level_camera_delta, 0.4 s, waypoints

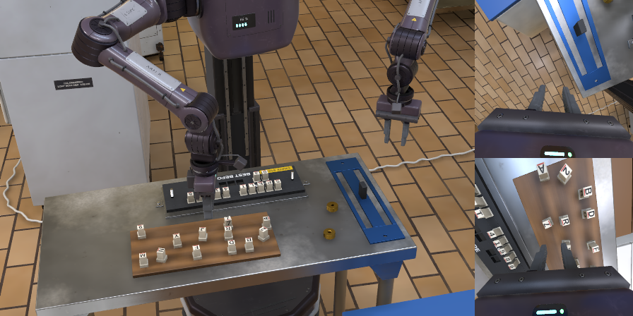R -117 1039 1333, 0 100 0, -4 0 -100, 28. L 388 998 1564, 0 100 0, -92 0 38, 34. Base. Camera 1118, -2 55 83, 100 4 0

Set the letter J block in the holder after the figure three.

R483510469500504499500 L500500500 B500500500
